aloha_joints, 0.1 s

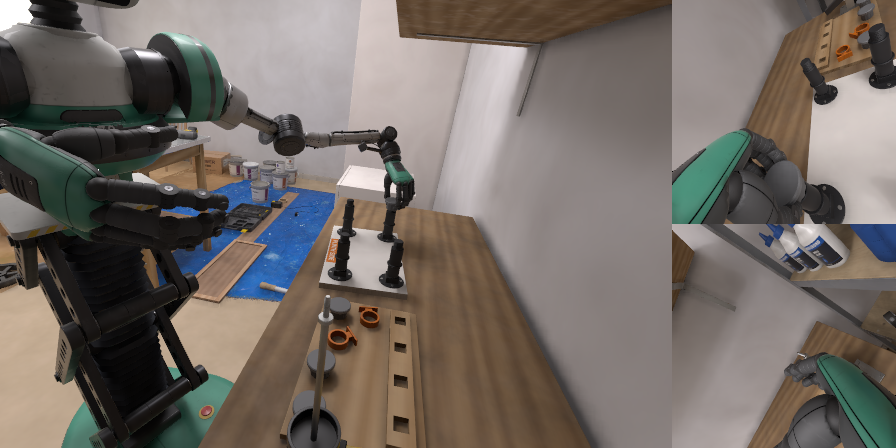R joints 17 16 -4 134 51 -71 94, 459 -52 410, 17 99 -3, 91 -17 -39, 96, tips 15 -12 123, 21 106 124, 4 106 125, -13 107 122, -28 104 102. L joints 13 61 31 45 78 -87 -79, 347 695 146, 2 0 -100, -89 46 -1, 32, tips 15 -23 124, 21 -71 125, 4 -69 125, -12 -65 122, -28 -67 109. Torso joints 317. Base. Camera 748 -215 503, -51 75 -42, 80 59 9
[0.234, 1.059, 0.539, 0.788, 1.354, -1.522, -1.386, 0.34, 0.015, -0.023, 0.124, 0.021, -0.071, 0.125, 0.004, -0.069, 0.125, -0.012, -0.065, 0.122, -0.028, -0.067, 0.109, 0.300, 0.276, -0.067, 2.335, 0.883, -1.238, 1.645, 1.00, 0.015, -0.012, 0.123, 0.021, 0.106, 0.124, 0.004, 0.106, 0.125, -0.013, 0.107, 0.122, -0.028, 0.104, 0.102, 0.317, 0.000, 0.000, 0.000]

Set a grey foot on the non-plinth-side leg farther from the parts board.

[0.208, 1.048, 0.559, 0.812, 1.346, -1.504, -1.341, 0.35, 0.015, -0.022, 0.124, 0.021, -0.072, 0.125, 0.004, -0.070, 0.124, -0.012, -0.067, 0.122, -0.028, -0.069, 0.109, 0.301, 0.275, -0.069, 2.334, 0.882, -1.238, 1.645, 1.00, 0.015, -0.012, 0.123, 0.021, 0.106, 0.124, 0.004, 0.106, 0.125, -0.013, 0.107, 0.122, -0.028, 0.104, 0.102, 0.317, 0.000, 0.000, 0.000]
